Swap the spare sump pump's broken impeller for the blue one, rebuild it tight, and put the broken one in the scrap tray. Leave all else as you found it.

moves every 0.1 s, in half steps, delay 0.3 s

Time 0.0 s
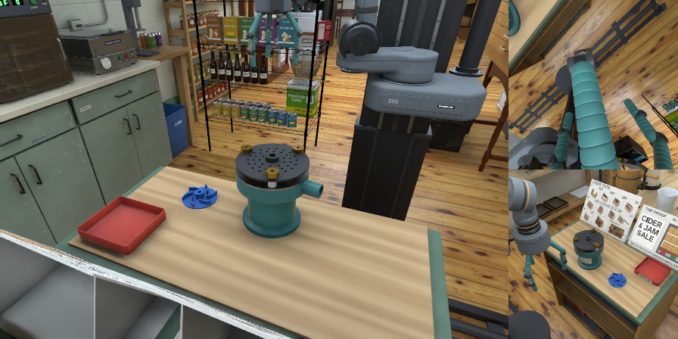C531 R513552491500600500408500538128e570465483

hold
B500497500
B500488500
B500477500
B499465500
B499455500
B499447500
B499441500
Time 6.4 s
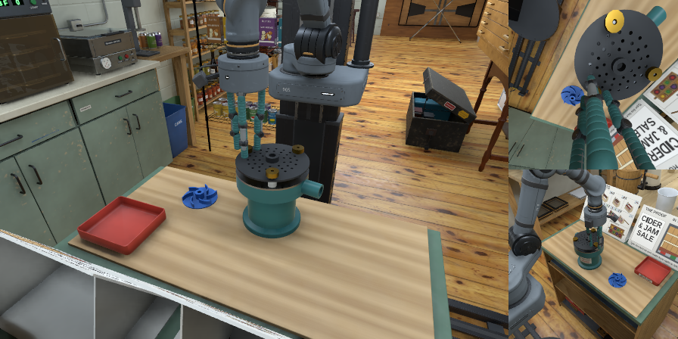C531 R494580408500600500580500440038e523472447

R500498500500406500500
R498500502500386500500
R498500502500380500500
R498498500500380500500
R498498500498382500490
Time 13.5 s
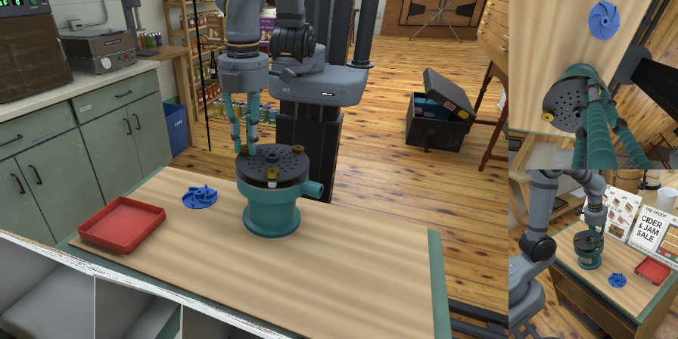C531 R494580408500600500427500568024e514470450

R498496502500380500500
R498496502500382500500
R498496502500382500500
R498496500498380500500
R498496500498380500500
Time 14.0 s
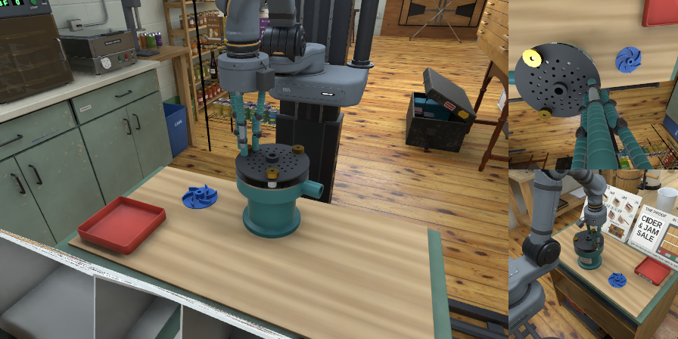C531 R494580408500600500407500464024e510470452

R498496500500382500500
R498496500500382500500
R498496500498380500500
R498494500498380500500
R500494500498390500500
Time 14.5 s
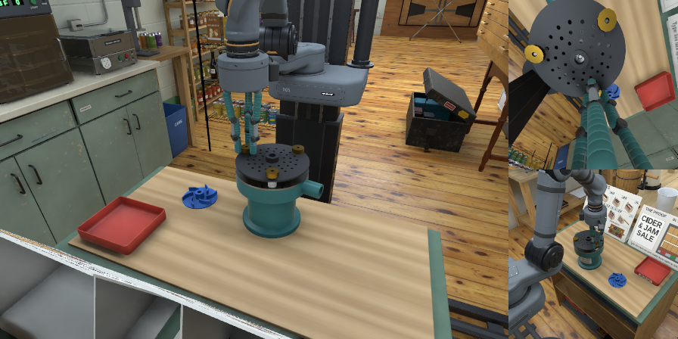C531 R494580408500600500490500401024e507470453

R500494500498430500500
hold
hold
hold
R500496500500504500510
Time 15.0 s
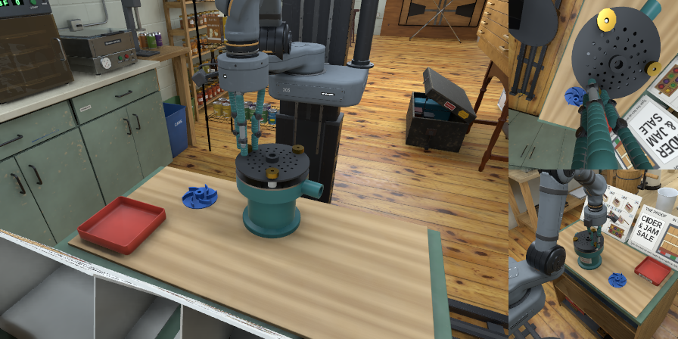C531 R494580408500600501574500433024e505471455

R500498500500514500509
R500500500498554500500
R500502500500596500500
R500500500500616500500
R502500500500618500500
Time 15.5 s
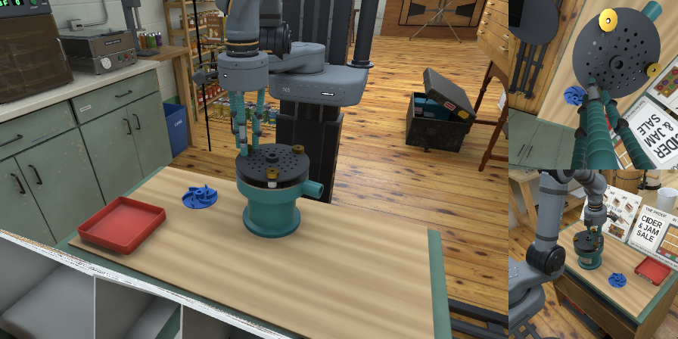C531 R494579408500600501574500433031e505471454

R500502502500618500500
R500502502502618500500
R500500500502620500500
R500500500500620500500
R500500500500618500500
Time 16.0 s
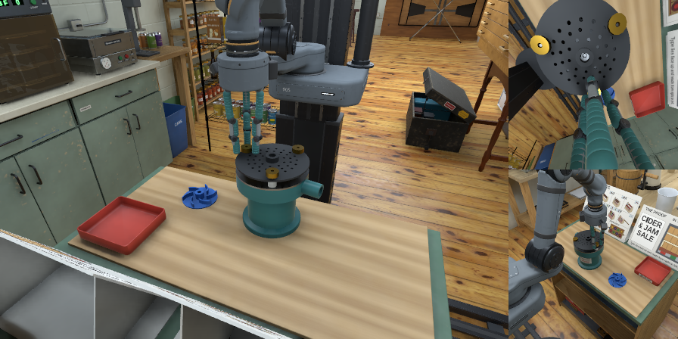C531 R494580408500600500494500400033e507470454

R500500500500618500500
R500500500500620500500
R502500500500620500500
R500500500502618500500
R500500500502618500500
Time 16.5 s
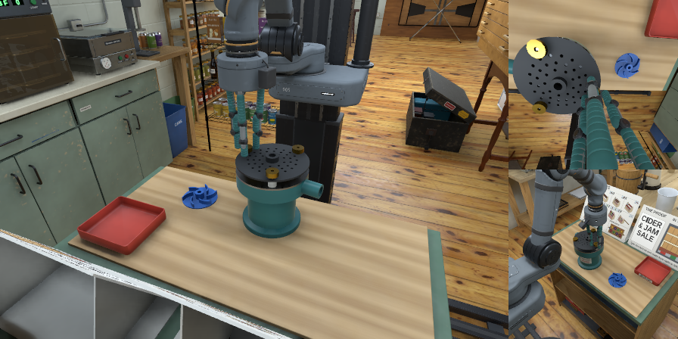C531 R494580408500600500404500472033e510470452

R500500500500618500500
R500500500500618500500
R500500500500618500500
R500500500502620502500
R500500500502620502500
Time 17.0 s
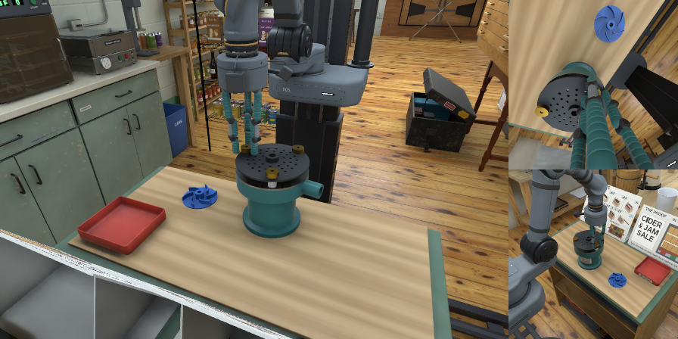C531 R494580408501600500425500566033e513470451

R500500498500610500500
R500500500500568500500
R500500500500524500500
R500500500
hold
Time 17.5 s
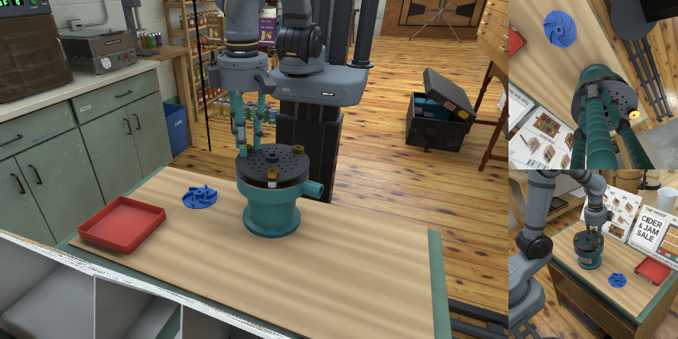C531 R494580408501600500534500594033e517470449

R500500500502500500484
R500500500502496500500
R500500500500486500500
R500500500498446502500
R498500502498404500500
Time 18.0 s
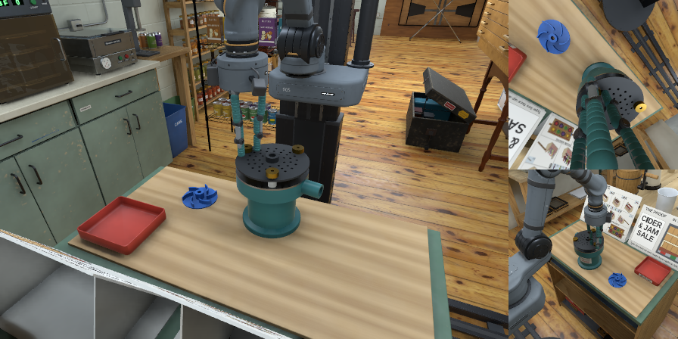C531 R494580408501600501544499590030e517470449

R498498500500384500500
R498498500500382500500
R498498500500382500490
R498498500500380500500
R498498500498380500500
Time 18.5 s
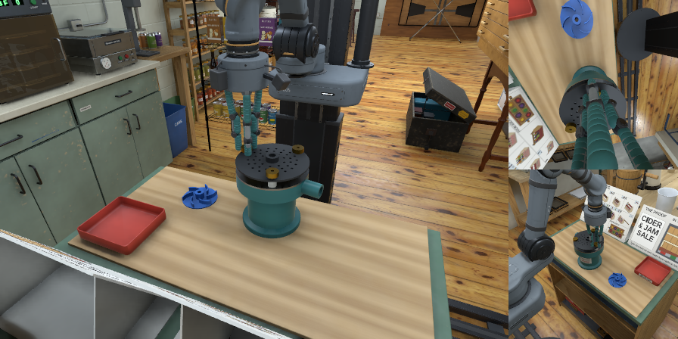C531 R494580408500600500474500597024e516470450

R498498500498382500500
R498498500498382500500
R500496500498380500500
R500496500498380500500
R500496500498382500500
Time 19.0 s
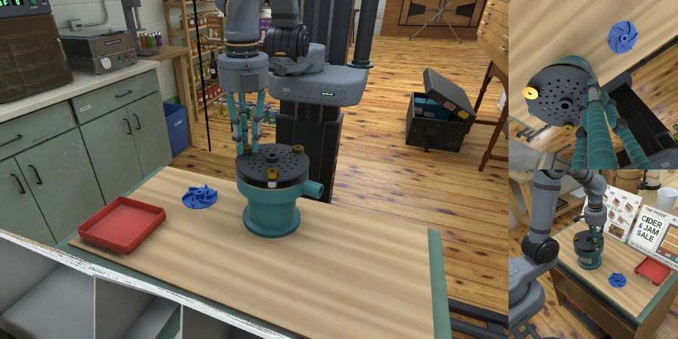C531 R494580408500600500405500531024e512470451

R500496500498382500500
R500496500498380500500
R500496500498380500500
R500496500500380500500
R500496502500382500500
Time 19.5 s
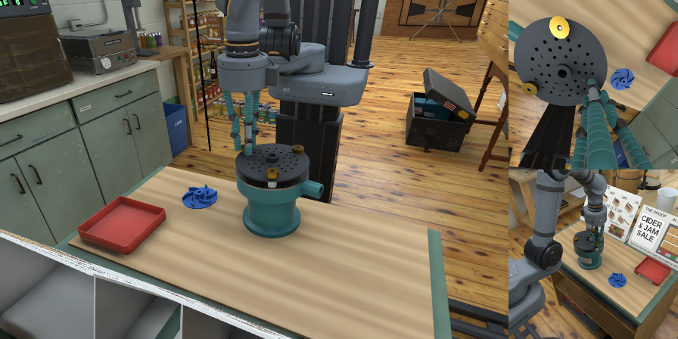C531 R494580408500600500430500428024e508470453

R500494502498382500500
R500494502498380500500
R500494502500388500500
R500494502500430500500
hold
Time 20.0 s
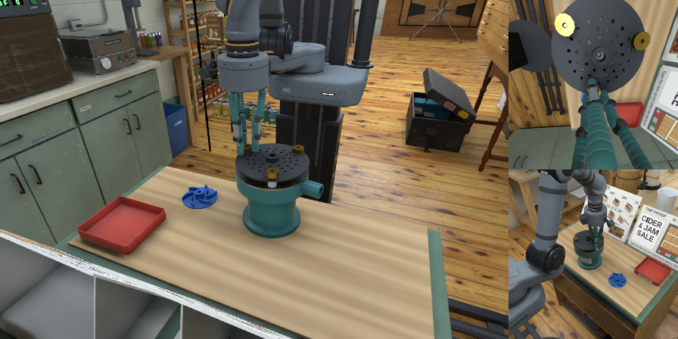C531 R494580408500600500534500406024e505471454

hold
hold
R500496502500504500510
R500498502500514500509
R500498502500554500500
R500500500500596500500
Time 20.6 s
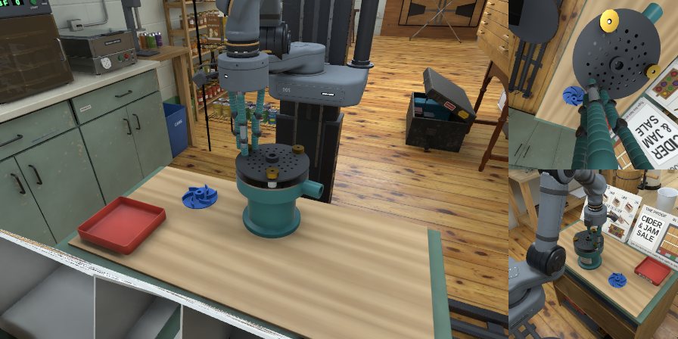C531 R494580408500600500577500436024e504471455

R500502500500616500500
R502502500500618500500
R502500500500618500500
R500500500500620500500
R500500500502620500500
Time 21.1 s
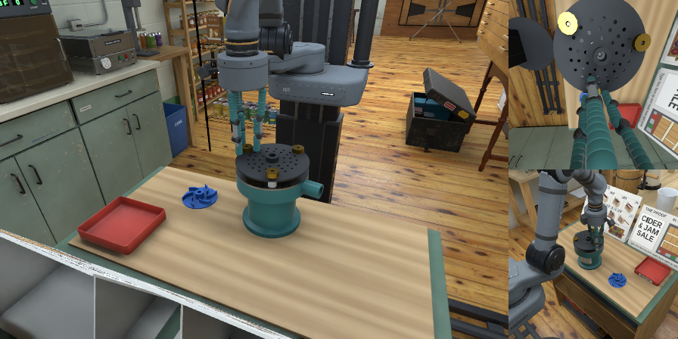C531 R494579408500600500527500404033e505471455

R500500500502618500500e518498489
R500500500500618500500
R502500500500618500500
R500500502500618500500
R498500500500620500500
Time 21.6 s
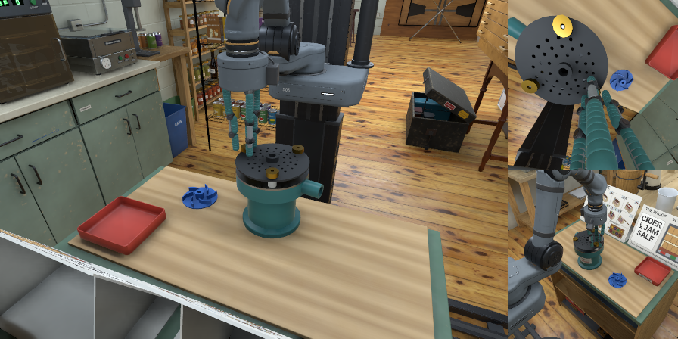C531 R494579408500600500425500433033e509470453

R500500500500620500500
R500500498502618500500
R500500500502618500500
R500500500500618500500
R502502500500618500500
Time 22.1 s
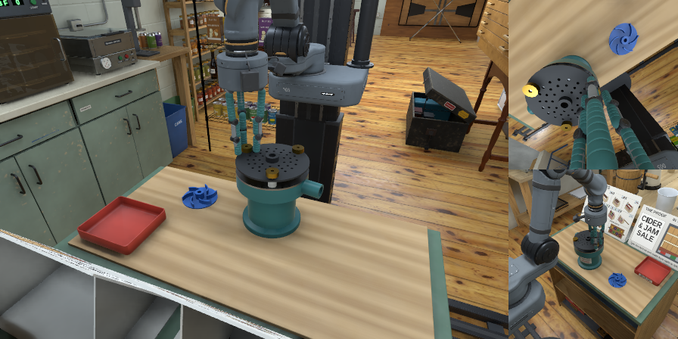C531 R494579408500600500407501538033e512470451

R502500500502618500500
R500500500502620502500
R500500500502612502500
R500500500500570500500
hold
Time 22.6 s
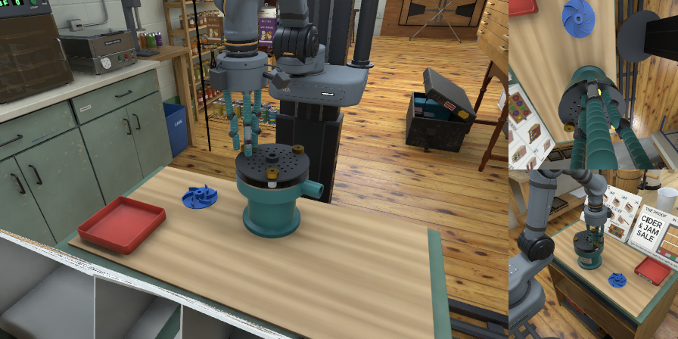C531 R494580408501600500492500600033e516470449

hold
hold
R500500500500496502484
R500500500500486502500
R500500500500446500500
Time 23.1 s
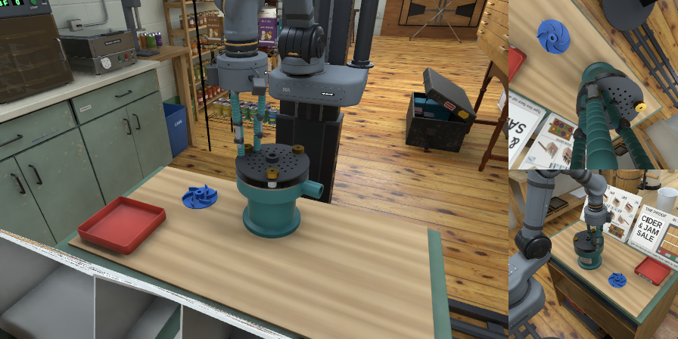C531 R494580408501600500545500590033e518470449

R500500500500404500500
R500498500500384500500
R500498500500382500500
R500498500500382500490
R500498500500380500500
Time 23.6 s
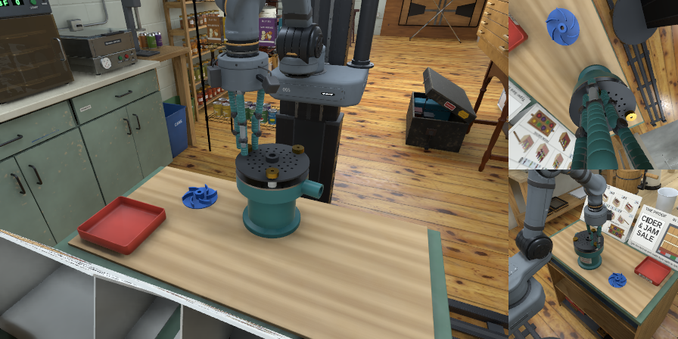C531 R494580408500600500507500600025e517470449

R500498500500380500500
R500498502500380500500
R500498502500382500500
R500498502500382500500
R500496502500382500500
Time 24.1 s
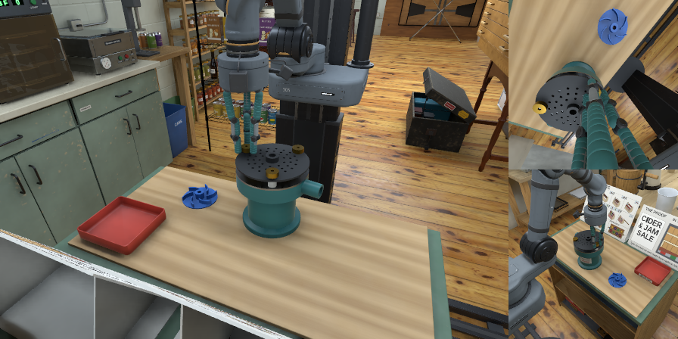C531 R494580408500600500420500560024e513470451

R500496502500380500500
R500496502500380500500
R500496502500382500500
R498496502500382500500
R498496502500382500500
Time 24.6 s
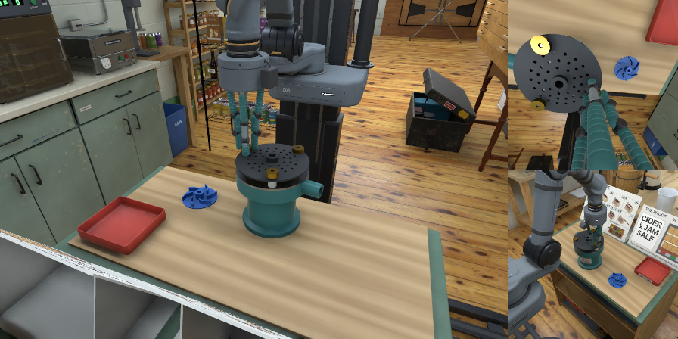C531 R494580408500600500417500445024e509470453

R498496502500380500500
R498496502500380500500
R498494502500382500500
R498494502500390500500
R498494502500430500500
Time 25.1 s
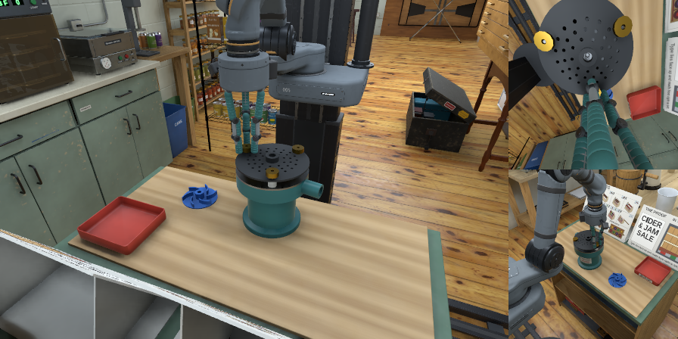C531 R494580408500600500512500401024e506471454

hold
R498500500500496500500
hold
hold
R500482500500506500500
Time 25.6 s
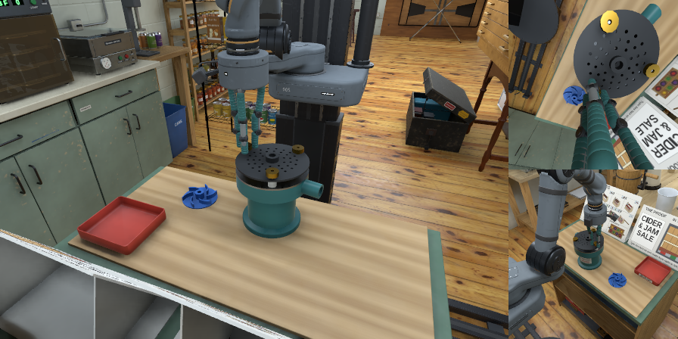C531 R494579408500600500577500436024e505471455

R494466501500516500500
R472464509500548500500
R444474519500582500500
R416492528500602500500
R399510533502608498500
